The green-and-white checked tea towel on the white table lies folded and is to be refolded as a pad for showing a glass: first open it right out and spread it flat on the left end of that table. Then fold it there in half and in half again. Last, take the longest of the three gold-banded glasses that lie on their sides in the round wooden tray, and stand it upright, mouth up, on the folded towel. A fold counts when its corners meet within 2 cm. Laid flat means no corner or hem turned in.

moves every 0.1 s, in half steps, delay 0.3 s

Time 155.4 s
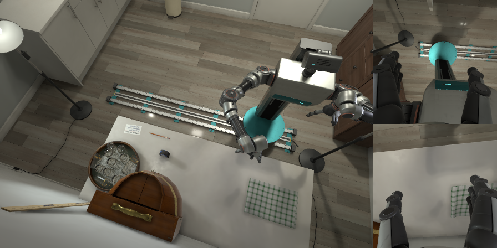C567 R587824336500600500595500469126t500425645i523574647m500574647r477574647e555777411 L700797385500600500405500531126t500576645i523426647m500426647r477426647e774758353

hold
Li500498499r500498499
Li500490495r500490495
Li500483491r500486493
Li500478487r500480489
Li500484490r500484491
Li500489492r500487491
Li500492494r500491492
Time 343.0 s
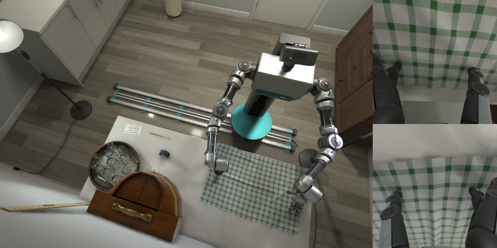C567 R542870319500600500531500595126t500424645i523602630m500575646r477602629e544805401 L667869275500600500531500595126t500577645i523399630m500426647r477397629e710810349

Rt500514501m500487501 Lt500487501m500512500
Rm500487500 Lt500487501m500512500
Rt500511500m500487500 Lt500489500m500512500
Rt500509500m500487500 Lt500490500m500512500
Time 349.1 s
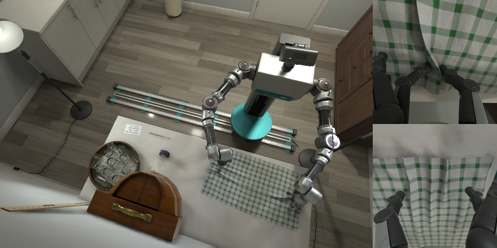C567 R547859332500600500531500595120t500430645i523602629m500568647r477603629e528799413 L666869274500600502531498595011t500517644i523408637m500488645r477405636e705809349

R499500494t500510500m500491500 L500496500t500489496i500501501m500514494
R498500489t500513500m500488500 L501494497498500501500t500480491m500527485r500501500
R494500487t500510500m500489500 L499494494496500500500t500476488i500505504m500533479r500503502
R494500487t500507500m500489500 L498498492496500500500t500478489i500506505m500529481r500505504
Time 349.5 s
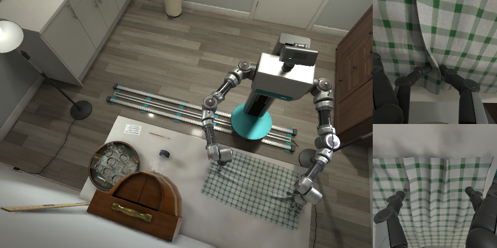C567 R547859332500600500531500595116t500432645i523602629m500566647r477603629e528799412 L666869274500600502531498595010t500516644i523401632m500488646r477403634e705809349

R495500489t500505500m500488500 L497500490497500502500i500507505r500504503
R497500488t500505500m500488500 L497500490497500502500m500530481
R495500489t500506500m500488500 L497500495r500502501
R495500489t500508500m500489500 L498500497
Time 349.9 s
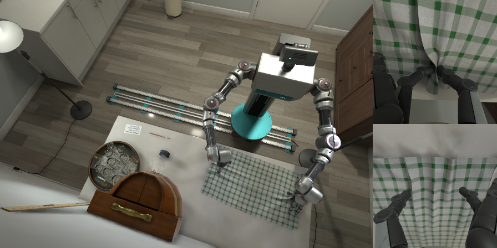C567 R546859329500600500531500595093t500443645i523602629m500554647r477603629e530799411 L666868273500600500531500595000t500511643i523405636m500494643r477408638e706809349

R497500488t500509500m500495500
R497502488t500509500m500495500 Lt500478488i500497498r500503502
R495500489t500509500 Lr500504502
R495500489t500509500
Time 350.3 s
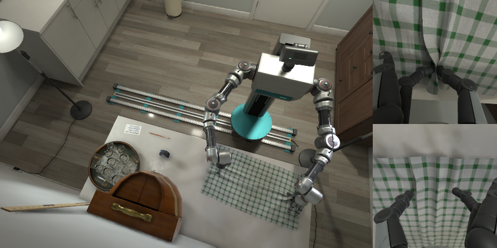C567 R546859327500600500531500595074t500448645i523602629m500540647r477603629e533799409 L666868271499600498531502595000t500511643i523414642m500493643r477411640e705809349

R497500488t500499500m500496500
R497500488t500506499i500499501m500486497r500498501 Lr500503502
R494500487t500502500i500500499m500500499r500500499 Lr500504502
R495500489t500505499i500499500m500496499r500500499
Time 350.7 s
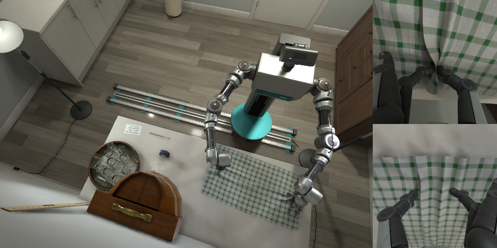C567 R545859324500600500531500595060t500458645i523602629m500536647r477603629e535799406 L666868271499600498531502595000t500511643i523414642m500493643r477415642e704809349

R495500489t500503500i500501499m500507501r500504496 Lr500501500
R495502489i500504496r500504496 Lr500501500
R499514494i500504496r500504496 Lr500502501
R499524498i500504496 Lr500503501
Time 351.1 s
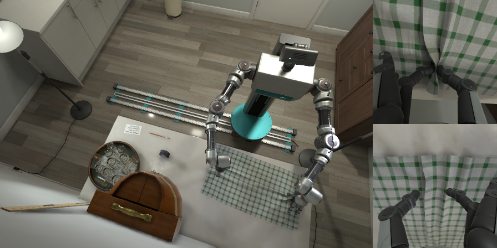C567 R544859321500600500531500595051t500461645i523600631m500530646r477599633e539800404 L666868271499600498531502595000t500511643i523414642m500493643r477419644e704809349

R500528500i500503498
R500528500i500502498
R500526500i500503497r500504496
R502522499
